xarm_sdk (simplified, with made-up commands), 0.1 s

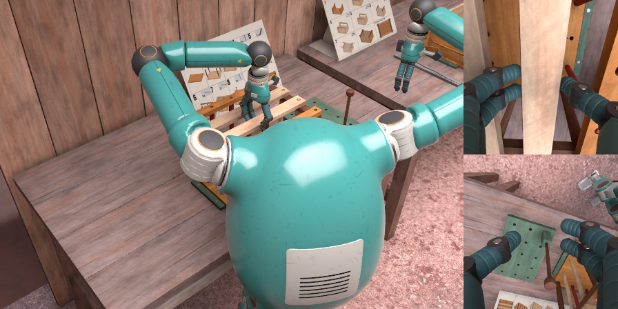R 341 -411 327, 0 1 -100, -79 62 0, 41, tips 0 -30 145, 12 28 147, -12 29 146. L 339 47 243, 3 0 -100, -87 -49 -2, 38, tips 0 28 145, 12 -27 147, -12 -27 147. Base. Camera -871 312 1179, 75 -12 -65, -16 -99 -1
right.set_servo_cartesian([340.8, -411.4, 326.9, 179.9, 0.3, -128.0])
right.set_gripper_position(277)
right.move_thumb(0.0, -29.7, 145.4)
right.move_index(11.5, 28.4, 146.6)
right.move_middle(-11.5, 28.6, 146.4)
left.set_servo_cartesian([339.1, 46.6, 243.0, -178.7, -0.8, -60.5])
left.set_gripper_position(256)
left.move_thumb(0.0, 28.0, 145.1)
left.move_index(11.5, -27.2, 146.9)
left.move_middle(-11.5, -27.0, 146.7)
base.move(0.0, 0.0, 0.0)

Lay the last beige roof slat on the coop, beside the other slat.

right.set_servo_cartesian([364.5, -371.3, 329.9, 179.8, 0.3, -128.0])
right.set_gripper_position(279)
right.move_thumb(0.0, -29.5, 145.3)
right.move_index(11.5, 29.0, 146.5)
right.move_middle(-11.5, 29.2, 146.4)
left.set_servo_cartesian([339.1, 46.6, 252.0, -178.6, -0.8, -60.6])
left.set_gripper_position(301)
left.move_thumb(0.0, 32.0, 145.1)
left.move_index(11.5, -31.2, 146.9)
left.move_middle(-11.5, -31.0, 146.7)
base.move(0.0, -0.2, 0.0)
